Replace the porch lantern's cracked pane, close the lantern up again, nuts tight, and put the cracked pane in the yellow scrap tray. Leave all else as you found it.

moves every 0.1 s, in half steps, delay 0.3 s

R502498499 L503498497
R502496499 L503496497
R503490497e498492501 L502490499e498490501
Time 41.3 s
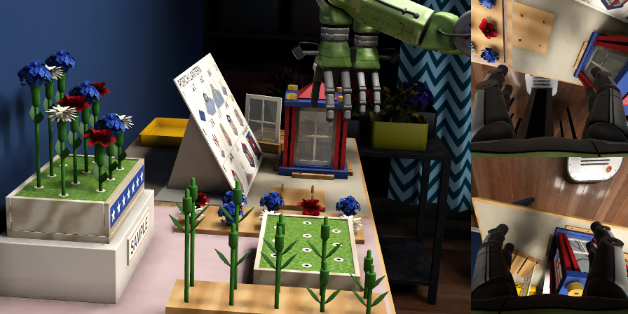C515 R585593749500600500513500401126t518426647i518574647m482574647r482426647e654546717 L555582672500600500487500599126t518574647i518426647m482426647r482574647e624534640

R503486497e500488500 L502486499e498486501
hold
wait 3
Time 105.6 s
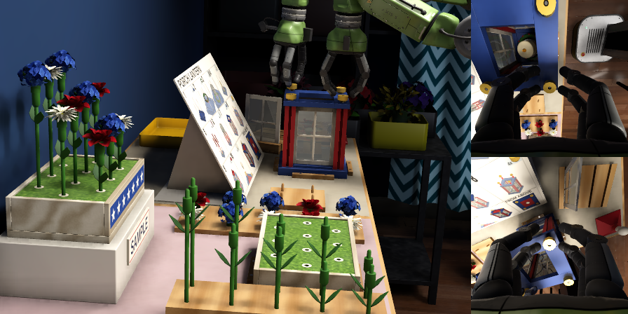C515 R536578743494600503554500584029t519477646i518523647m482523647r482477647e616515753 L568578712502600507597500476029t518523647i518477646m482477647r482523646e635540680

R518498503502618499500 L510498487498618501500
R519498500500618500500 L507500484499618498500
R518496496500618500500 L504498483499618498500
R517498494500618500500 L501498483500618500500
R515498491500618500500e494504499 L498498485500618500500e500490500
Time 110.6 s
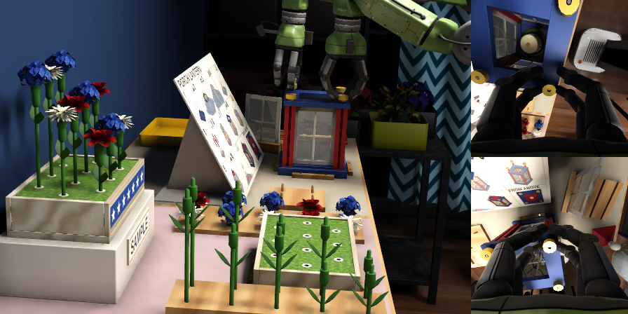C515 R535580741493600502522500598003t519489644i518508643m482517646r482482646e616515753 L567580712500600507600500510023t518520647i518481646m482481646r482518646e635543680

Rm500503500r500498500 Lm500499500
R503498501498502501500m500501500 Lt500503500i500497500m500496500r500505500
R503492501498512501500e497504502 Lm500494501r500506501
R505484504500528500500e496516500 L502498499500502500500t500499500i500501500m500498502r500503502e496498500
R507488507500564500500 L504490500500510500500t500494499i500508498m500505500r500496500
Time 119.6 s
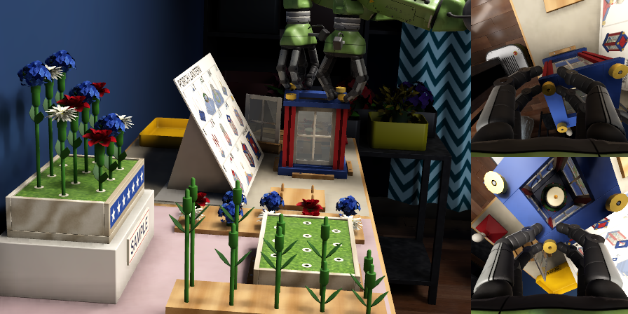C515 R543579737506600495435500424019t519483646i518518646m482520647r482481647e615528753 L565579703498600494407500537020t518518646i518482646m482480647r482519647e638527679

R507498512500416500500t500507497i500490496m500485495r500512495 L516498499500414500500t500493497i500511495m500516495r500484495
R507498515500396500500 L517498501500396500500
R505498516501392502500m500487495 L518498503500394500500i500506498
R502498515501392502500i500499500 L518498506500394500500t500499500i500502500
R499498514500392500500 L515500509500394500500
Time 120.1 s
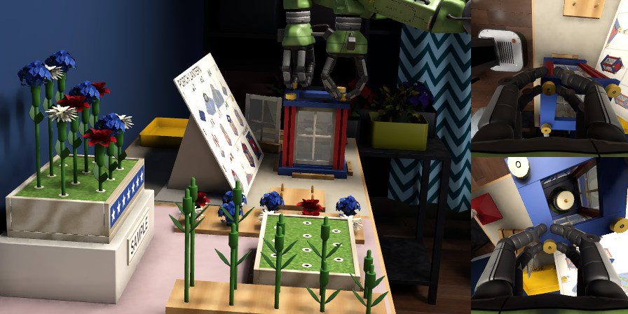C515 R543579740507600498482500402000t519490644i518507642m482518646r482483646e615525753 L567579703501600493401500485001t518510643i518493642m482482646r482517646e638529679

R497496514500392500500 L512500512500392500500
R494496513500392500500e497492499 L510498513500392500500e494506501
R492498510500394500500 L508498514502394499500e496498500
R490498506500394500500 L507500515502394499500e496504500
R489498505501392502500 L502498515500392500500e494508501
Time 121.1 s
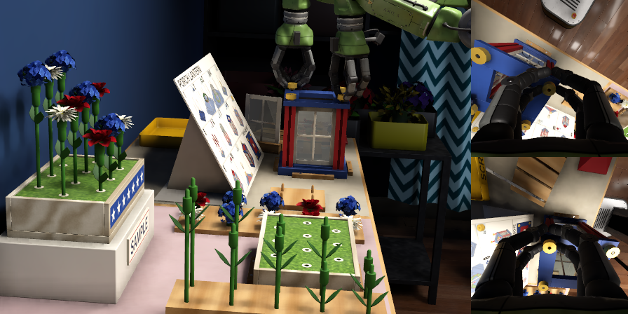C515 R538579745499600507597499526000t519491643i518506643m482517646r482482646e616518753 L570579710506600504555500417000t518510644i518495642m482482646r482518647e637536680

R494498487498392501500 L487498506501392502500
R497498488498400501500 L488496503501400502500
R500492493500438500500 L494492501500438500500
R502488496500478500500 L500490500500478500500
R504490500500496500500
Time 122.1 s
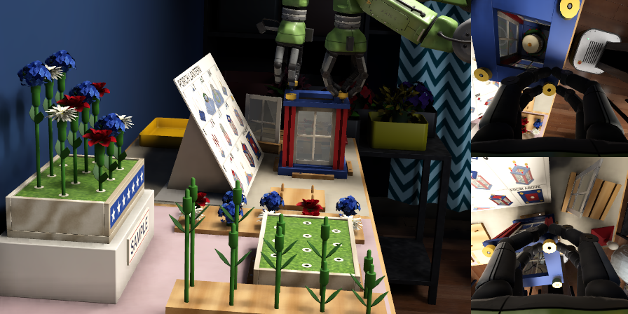C515 R535578741493600502522500598000t519491643i518506643m482517646r482482646e616515753 L566578712499600507599500510000t518510644i518495642m482482646r482518647e635542680

hold
R503504501
R503508501t500499500e496510500
Rt500496501i500504501m500492497r500508497e496514500 Le496500500
Rt500491502i500511503m500500499r500501499
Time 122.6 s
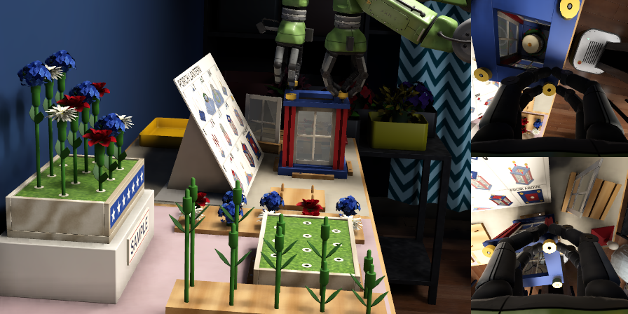C515 R535578741493600502522500597000t519491643i518506643m482517646r482482646e616515753 L566578712499600507599500510000t518510644i518495642m482482646r482518647e634542680

Rt500488503i500516504m500505501r500496501
Rt500490502m500506501r500495501
Rm500506501r500495501
Rm500503500r500498500
Rm500501500 L502498499
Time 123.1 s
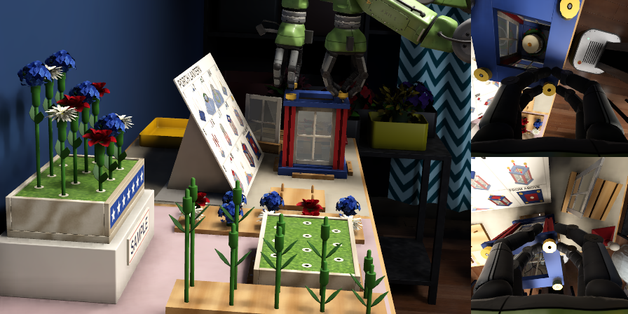C515 R535579741493600502522500597021t519481646i518518646m482520646r482480646e616517753 L566578712499600507599500510000t518510644i518495642m482482646r482518647e634542680

hold
hold
R503492501500510500500
R504488502500528500500
R507490507498560501500
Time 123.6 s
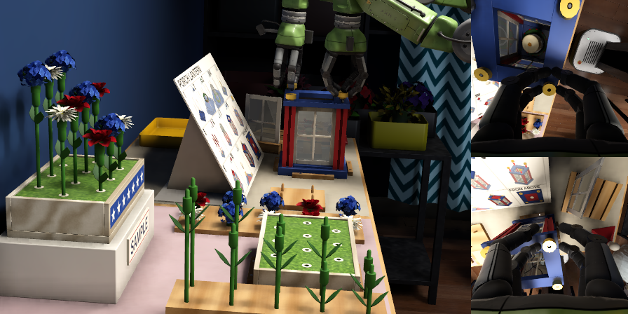C515 R535579741493600502522500597029t519477646i518522647m482524647r482477647e616517753 L566578712499600507599500510000t518510644i518495642m482482646r482518647e634542680

R509496511500588500500
R512498512500600500500
R513498510500604500500
R517500508500604500500
R517498504500604500500
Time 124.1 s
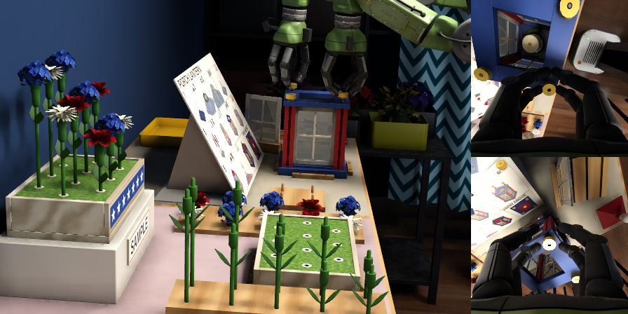C515 R536577743495600505567500574029t519477646i518522647m482524647r482477647e616518753 L566578712499600507599500510000t518510644i518495642m482482646r482518647e634542680

R517498501500604500500
R516496499500604500500
R517498497500604500500
R516500495500602500500
R514506492500588500500
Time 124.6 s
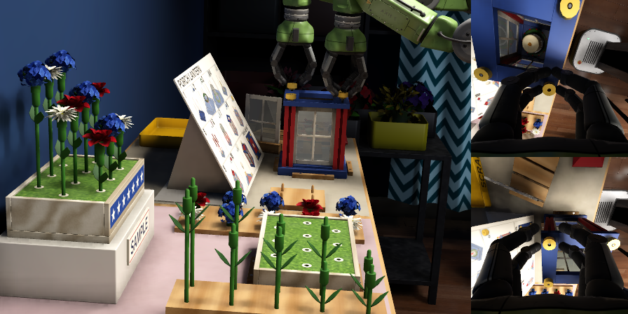C515 R540577744501600507599500486029t519477646i518522647m482524647r482477647e616522753 L566578712499600507599500510000t518510644i518495642m482482646r482518647e634542680

R510512494499570498500t500502500i500497500m500497500r500503500
R507510496499540498500t500504500i500495500m500495500r500505500
Rt500504500m500495500r500505500
Rt500504500i500495500m500495500r500505500
R504498500500500500500t500504500m500495500r500501500
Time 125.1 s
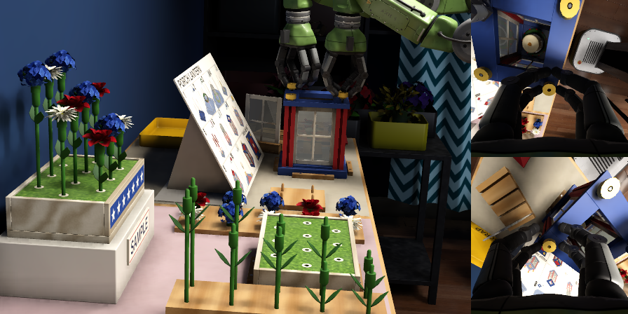C515 R543579743506600504560500420027t519478646i518521647m482522647r482478647e615526753 L566578712499600507599500510000t518510644i518495642m482482646r482518647e634542680

Rt500501500i500497499m500497499r500503499
R503498501500492500500t500503498i500494497m500492497r500509497
R499498506500456500500t500506497i500489495m500487495r500514495
R494498509500418500500t500507497i500488495m500486494r500516494
R491498508500400500500i500492497
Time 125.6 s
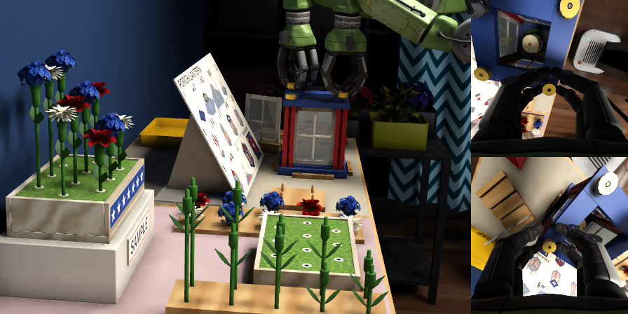C515 R543579743506600504558500419016t519483646i518515646m482518647r482481647e615526753 L566578712499600507599500510000t518510644i518495642m482482646r482518647e634542680

R491498508501398502500
R491498505501398502500i500499500
R489498502500398500500
R488498496500396500500
R488498496500396500500
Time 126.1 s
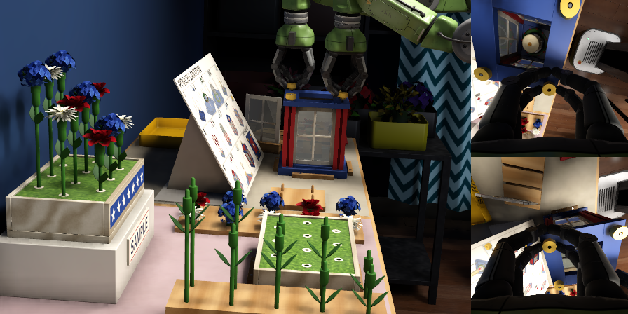C515 R540580745501600507599500483000t519490643i518504641m482517646r482482646e615524753 L566578712499600507599500510000t518510644i518495642m482482646r482518647e634542680

R490498492498398501500
R492496491498398501500
R494496490501396502500
R493496493501404502500
R493492497499440503500
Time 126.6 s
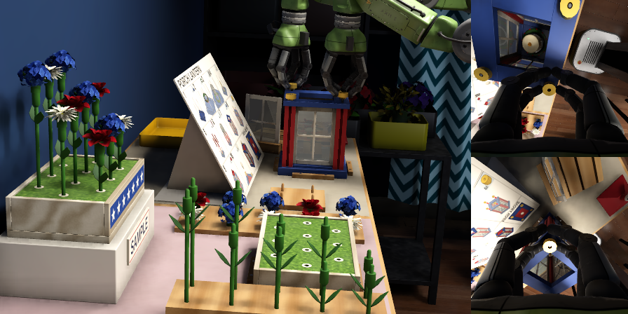C515 R536580742495600504563500577000t519490643i518504642m482517646r482484646e616521753 L566578712499600507599500510000t518510644i518495642m482482646r482518647e634542680

R494488501499478503500
R493488504m500488496
R493490504501500502500
R495490503
hold
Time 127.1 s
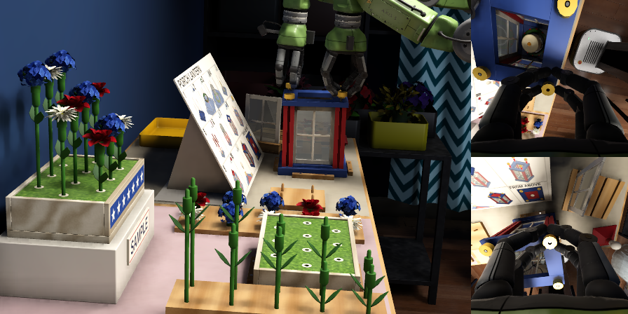C515 R536579741494600501522500598000t519490643i518504642m482515645r482486645e616519753 L566578712499600507600500510000t518510644i518495642m482481646r482516646e634542680

hold
hold
R497498502
R497502502
R498502504t500498501i500504502m500493498r500506498
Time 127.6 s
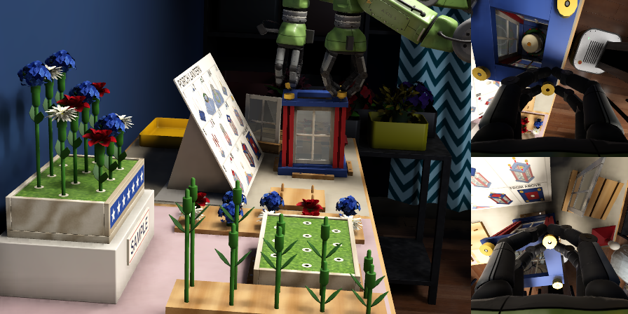C515 R536579741494600502522500598000t519490643i518504642m482515645r482486645e616519753 L566578712499600507600500510000t518510644i518495642m482480646r482516646e634542680

Rt500492503i500512504m500502500r500497501
Rt500488503i500518504m500507501r500492501
Ri500515503m500508501r500491501
Rm500507501r500492501
Rm500504501r500496501
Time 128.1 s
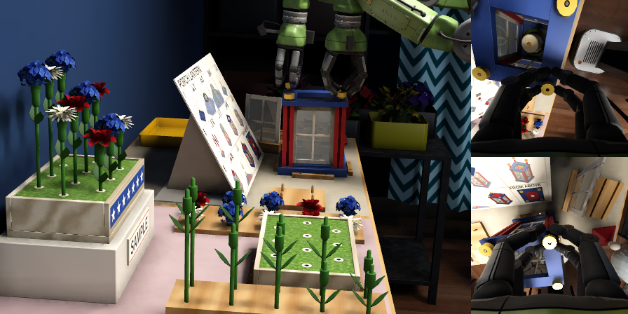C515 R536579741493600502522500598010t519485645i518511644m482516646r482484646e616519753 L566578712499600507600500510000t518510644i518495642m482480647r482515646e634542680

R504498500500500500500m500501500r500499500
Rr500501500
hold
hold
R501490502500512500500
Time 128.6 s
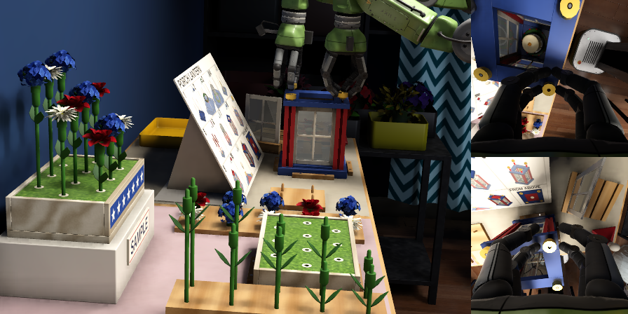C515 R535579741493600502522500598029t519478646i518523646m482524647r482476647e616519753 L566578712499600507599500510000t518510644i518495642m482482646r482517647e634542680

R502482503500528500500
R507486507500558500500
R510494513500588500500
R512500512500602500500
R513500510500604500500
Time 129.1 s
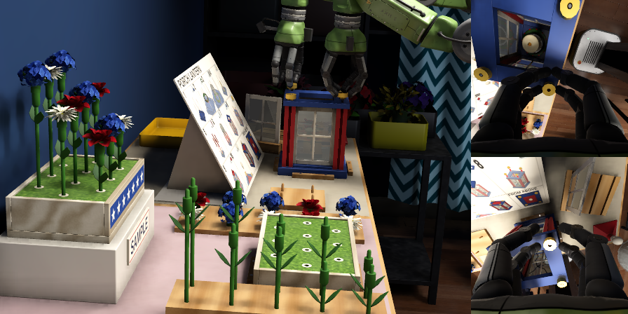C515 R535577742494600503536500593029t519478646i518523646m482523646r482477647e616519753 L566578712499600507599500510000t518510644i518495642m482482646r482517647e634542680

R516498507500604500500
R518498506500604500500
R517498501500604500500
R518500498500604500500
R517498497500604500500
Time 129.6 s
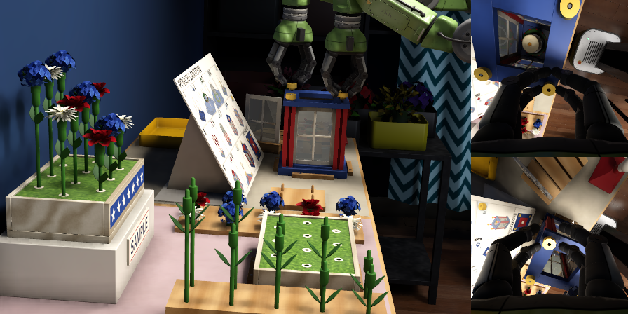C515 R538577744498600506597500525029t519478646i518523646m482523646r482477647e616522753 L566578712499600507599500510000t518510644i518495642m482482646r482517647e634542680

R516500495500602500500
R512506493500588500500
R510512494502570499500t500502500i500498500m500498500r500503500
R507510496499540498500t500504500i500496500m500495500r500505500
Rt500504500i500496500r500505500
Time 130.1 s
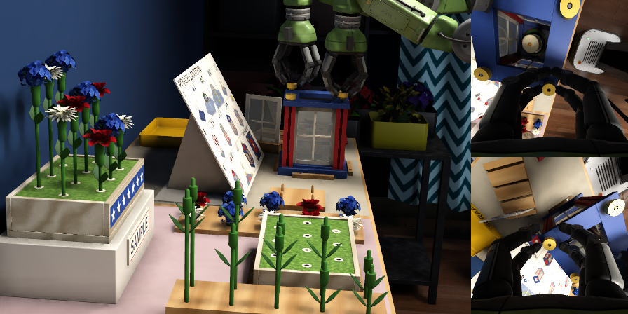C515 R542578743504600505571500430029t519478646i518523646m482523646r482477647e615527753 L566578712499600507599500510000t518510644i518495642m482482646r482517647e634542680

Rt500504500i500496500m500495500r500505500
Rt500504500i500496500m500495500r500502500
Rt500501500i500497499m500496499r500504499
R503498501500492500500t500504498i500493497m500491496r500509496e499490498
R499498506500458500500t500507497i500489495m500486494r500515494
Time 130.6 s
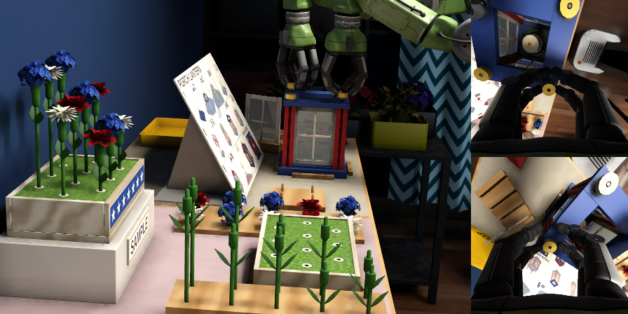C515 R543579743506600504558500418018t519483646i518518646m482519647r482481647e615528753 L566578712499600507599500510000t518510644i518495642m482482646r482517647e634542680

R494498509501420502500t500507497i500489496m500486494r500515494
R493498507501402502500
R490496506500398500500i500497499
R489498505500398500500
R488498500500398500500
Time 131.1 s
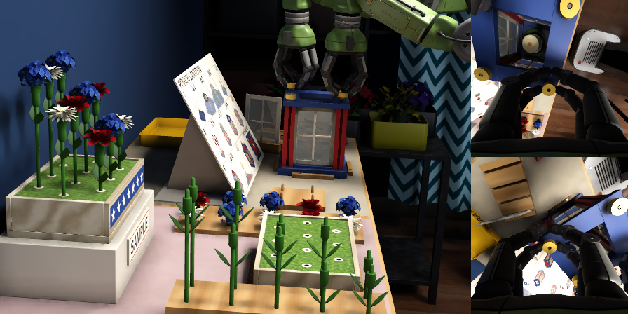C515 R541579744504600506585500448000t519490643i518507642m482517646r482482646e615526753 L566578712499600507599500510000t518510644i518495642m482482646r482517647e635542680

R489498497501396502500
R490498495501396502500
R490498492500398500500
R492498491500398500500
R495498489498398501500
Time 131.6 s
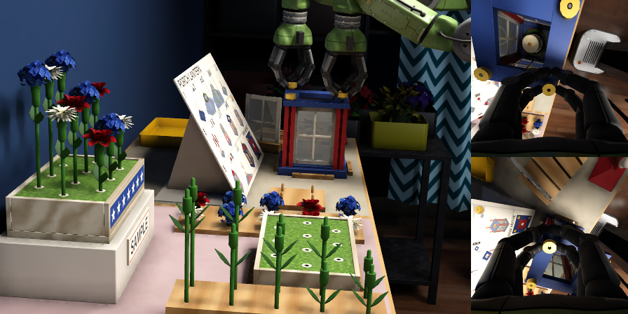C515 R537579744497600507592500540000t519491643i518505642m482517646r482482646e615523753 L566578712499600507599500510000t518510644i518495642m482482646r482517647e635542680

R497498488498406501500
R499492491500440500500
R502488496500478500500
hold
hold
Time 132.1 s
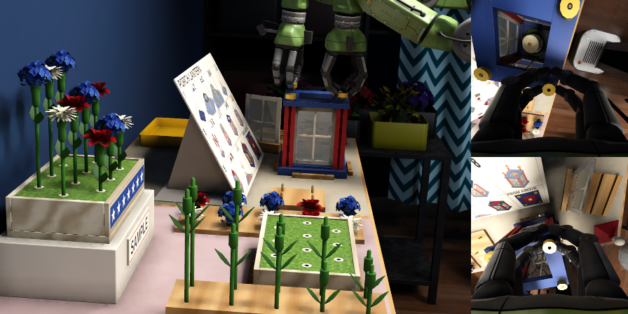C515 R535579741493600502526500597000t519491643i518505642m482517646r482482646e616520753 L566578712499600507599500510000t518510644i518495642m482482646r482517647e635542680

hold
R503486501 L503488501
R506472501500502500500 L502474499500502500500
R515462509500512500500e508480505 L500462493500512500500e494488501
R531462521500526500500 L496460486498526501500
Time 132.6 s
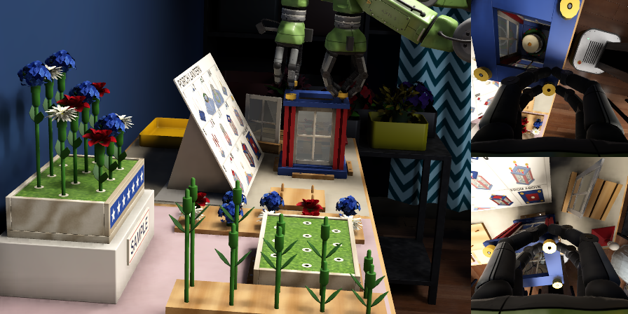C515 R535578741493600501522500598000t519491643i518505642m482517646r482482646e616519753 L566578712499600507599500510000t518510644i518495642m482482646r482517647e635542680

R559476539499552498500 L489472474497552502500
R582494557499574498500 L483490461496576500500
R592504566501586497500 L482500455497586499500
R592508561501588497500 L478500453498588501500
R582520553501590497500 L478500453498590501500
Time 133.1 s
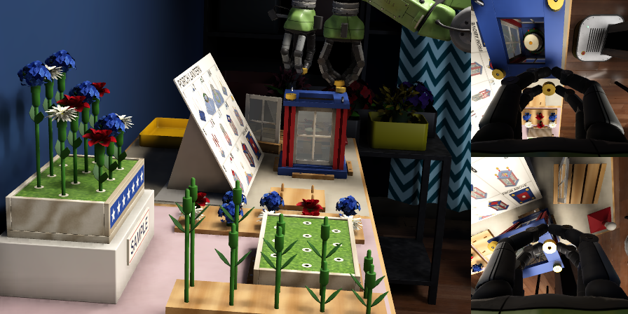C515 R546570749494600503555501583000t519491643i518505642m482517646r482482646e626521757 L564570706501600505596500473000t518510644i518495642m482482646r482517647e632534679

R568536542501594497500 L478502453499590498500
R549556526501594497500 L478504453499590498500
R532572513501594497500 L479504454500590500500
R522582505501594497500 L480512460502590499500
R516588499502590499500 L485520467502590499500
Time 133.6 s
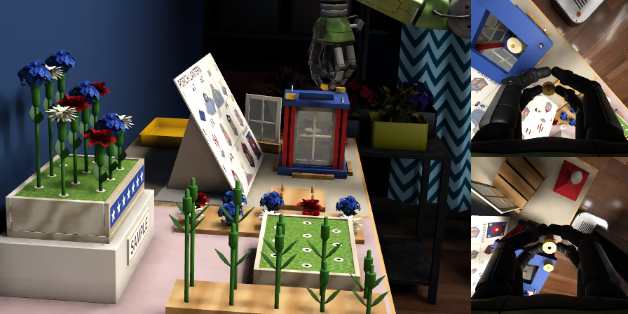C515 R565576761498600505597501523000t519491643i518505642m482517646r482482646e640530761 L558571695505600503552499415000t518510644i518495642m482482646r482517647e628528676

R512596497502576499500 L489530479501590502500e497478495
R511602498500556500500 L493538485500590504500
R509606499501532502500 L494544490500588504500
R506604501501512502500 L495546491499588503500
R503586501 L495548491498590501500
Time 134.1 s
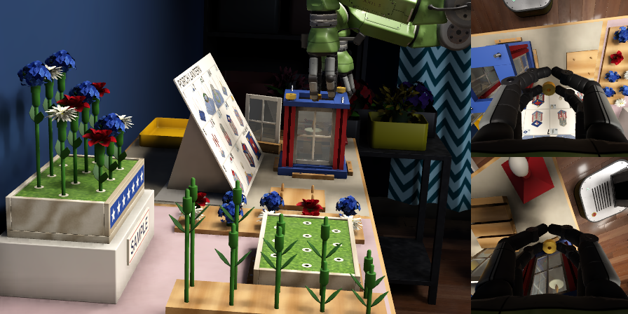C515 R569603762505600506583499444000t519491643i518505642m482517646r482482646e644548762 L553578686506600499463501407000t518510644i518495642m482482646r482517647e625522673

R500568500e500514500 L493550493498590501500e498526501
R502544499e497504499 L493550493498588501500e498532501
R502526499e498504501 L496554493498586501500
R503510501e498504501 L498570492498574501500
L499588494497558499500
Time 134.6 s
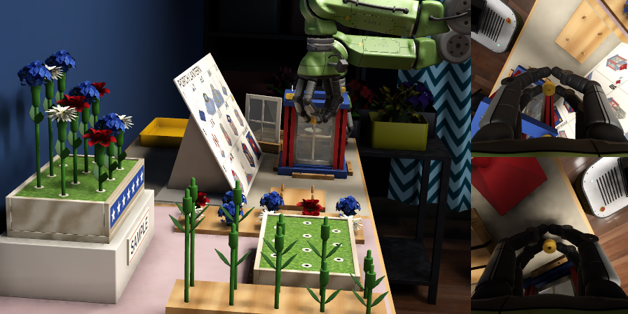C515 R570625762505600506579500439000t519491643i518505642m482517646r482482646e644554762 L550592683502600495406500465000t518510644i518495642m482482646r482517647e625528673

L499598498498532501500
L500598500
Rr500514495 L502582499
L502562499e488512503
Re496496500 L503540501e489506502
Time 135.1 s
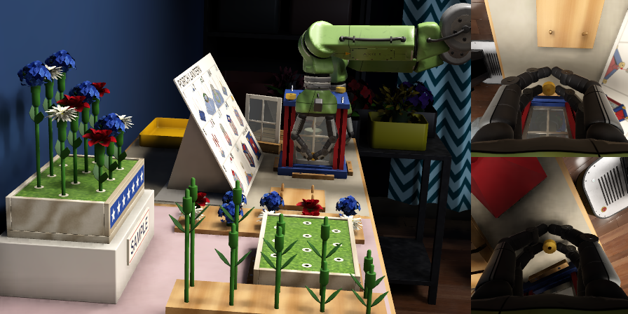C515 R570626762504600506580500439000t519491643i518505642m482517646r482482646e644555762 L549613682500600493400501508000t518510644i518495642m482482646r482517647e624535674

L503522501501500502500
Rt500496501i500505502m500492497r500509497 L503510501t500503501i500495502m500509497r500491497
Rt500489503i500514504m500501500r500499500 Lt500511502i500486503m500499499r500501499
Rt500485504i500519505m500508501r500492501 Lt500515503i500481504m500493500r500508500
Rt500487502i500516503m500508501r500491501 Lt500513502i500484503m500492500r500509500
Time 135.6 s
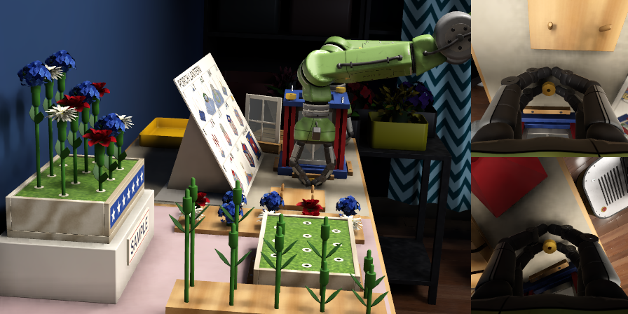C515 R570626762504600506580500440000t519491643i518505642m482517646r482482646e644554762 L549626682500600493400500508000t518510644i518495642m482482646r482517646e622539674

Rm500508501r500491501 Lr500509501
R502500499m500507501 Lm500495501r500507501
Rr500494500 Li500498500m500496501r500506501
hold
R502498499t500502500i500498500m500499500r500501500 L502496499t500497500i500502500m500501500r500499500
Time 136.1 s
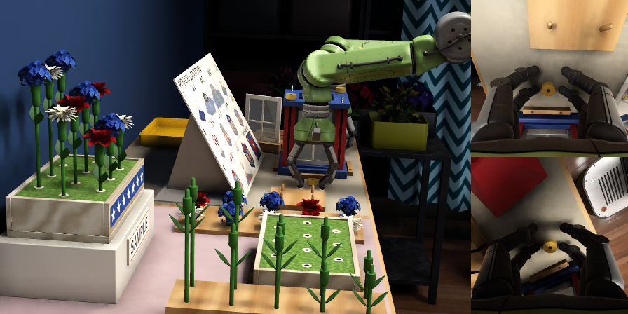C515 R570626762504600506580500440035t519474646i518525646m482525646r482474647e644554762 L549626682500600493400500508035t518526647i518475647m482474646r482525646e622539674

R502482499i500497499m500497499r500504499 L502482499i500504499m500503499r500496499
R503460501t500505499i500492498m500491498r500510498 L502462499t500494499i500509498m500509498r500490498
R503434501t500509497i500486496m500485496r500515496 L504436500t500491497i500514496m500515496r500485496
R503414501500502500500t500501500i500500501m500500501r500500501 L504416500t500499500i500499501m500499501r500501501
R502402499500510500500t500500501i500501501m500501501r500499501 L503404501499506498500t500503501m500496502r500504502
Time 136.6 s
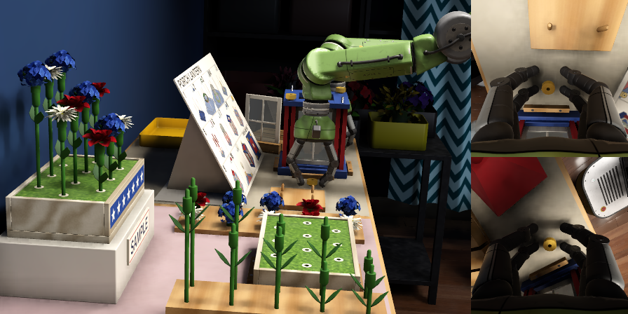C515 R569624762504600506580500439032t519475646i518524646m482525646r482474646e644554762 L549624682499600493400500508030t518523647i518477646m482475646r482525646e622539674

R503398501500524500500t500496502i500507502m500507502r500494502 L503400501499514498500
R502406499503548501500i500504501 L502398499498532497500e500466500
R500418500504572502500m500503501r500498501e481478500 L500398500500550496500
R500430500505586504500e483486499 L498398504499566494500e492460502
R500438500503588505500e487494498 L496404509499576494500e487458506
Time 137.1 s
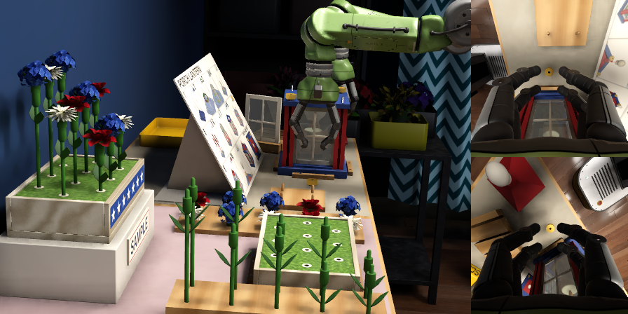C515 R570600762504600505571501430026t519478646i518521646m482521646r482478646e645548762 L549600682499600493401500516028t518522646i518478647m482477647r482523647e626532673

R502438499503588505500 L485420528501582494500e475462513
R502442499502588503500 L472440550502584496500e461474521
R500448493502586503500 L458466568503578501500
R501458483500586504500e490484499 L452488579504572502500e452484537
R503470470499586506500 L452496579502564503500e452490537
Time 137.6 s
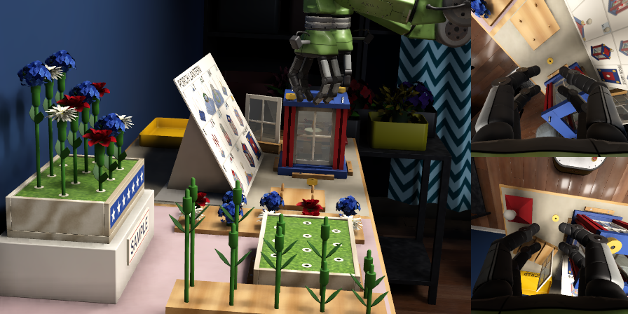C515 R570582762503600506499506400029t519477646i518523646m482523647r482477647e642543762 L546576686498600494432503573029t518522646i518478647m482477647r482523647e624522674

R503480458498586504500 L457498571503554505500
R503490447495586503500 L470500554503540505500
R501496441493586504500 L483500534502526503500
R502500438493586504500 L493500516502514503500
R502498438492586502500
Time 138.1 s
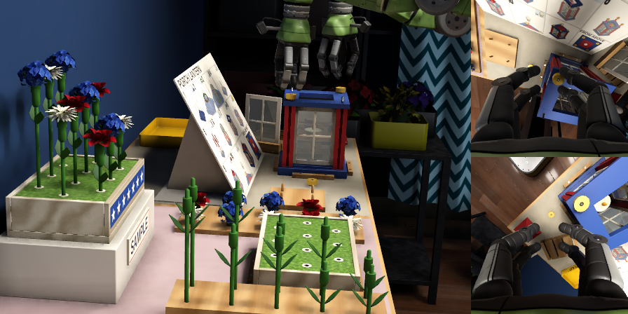C515 R569573753502600502421503438029t519477646i518523646m482523647r482477647e640537759 L533573708494600498488501599029t518523646i518478647m482477647r482523647e611516685

R502498442492580502500
R502500450493572500500
R501500464494556499500
R501498476496536500500 L502498499
R503498489497518502500
